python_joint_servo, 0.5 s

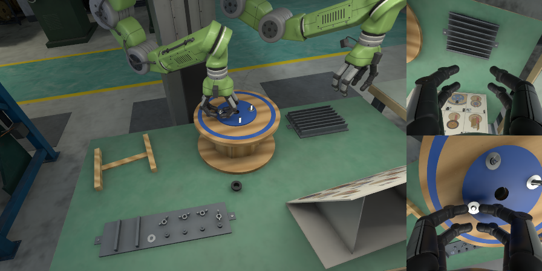R joints -33 -49 68 96 115 153 95, 293 -60 176, 0 0 -100, 60 80 0, 15, tips 18 -16 131, 18 15 131, -18 11 130, -18 -11 130. L joints 26 -23 78 59 115 153 -5, 428 365 210, -1 0 -100, 9 100 -1, 55, tips 18 36 147, 18 -36 147, -18 -36 147, -18 36 147. Torso joints 803. Base. Camera 841 -327 660, -68 25 -68, 42 90 -9
right.servo_j([-0.576, -0.863, 1.187, 1.682, 2.010, 2.679, 1.662])
right.gripper.move(0.015)
right.move_thumb(0.018, -0.016, 0.131)
right.move_index(0.018, 0.015, 0.131)
right.move_middle(-0.018, 0.011, 0.130)
right.move_ring(-0.018, -0.011, 0.130)
left.servo_j([0.447, -0.393, 1.364, 1.025, 2.011, 2.679, -0.092])
left.gripper.move(0.055)
left.move_thumb(0.018, 0.036, 0.147)
left.move_index(0.018, -0.036, 0.147)
left.move_middle(-0.018, -0.036, 0.147)
left.move_ring(-0.018, 0.036, 0.147)
torso.move(0.803)
base.move(0.000, 0.000, 0.000)

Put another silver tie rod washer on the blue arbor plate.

right.servo_j([-0.576, -0.821, 1.099, 1.709, 2.052, 2.630, 1.703])
right.gripper.move(0.001)
right.move_thumb(0.018, -0.014, 0.130)
right.move_index(0.018, 0.013, 0.130)
right.move_ring(-0.018, -0.010, 0.130)
left.gripper.move(0.056)
left.move_thumb(0.018, 0.036, 0.146)
